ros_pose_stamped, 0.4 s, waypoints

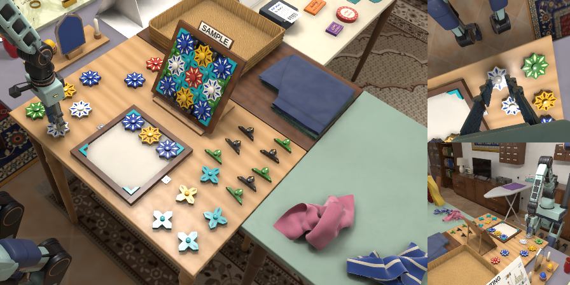R 372 32 46, 0 0 -100, 7 100 0, 36. Base. Camera -37 -828 1142, 50 33 -80, 65 -75 9
pose: {position: {x: 0.3715, y: 0.0317, z: 0.0463}, orientation: {x: 0.033, y: 0.999, z: 0.000, w: 0.000}}
gripper: {position: 0.0360}
base: {forward: 0.0000, left: 0.0000, turn_left: 0.000}

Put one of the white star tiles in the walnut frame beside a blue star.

pose: {position: {x: 0.3713, y: 0.0322, z: 0.0363}, orientation: {x: 0.034, y: 0.999, z: 0.000, w: 0.001}}
gripper: {position: 0.0139}
base: {forward: -0.0002, left: -0.0003, turn_left: 0.000}
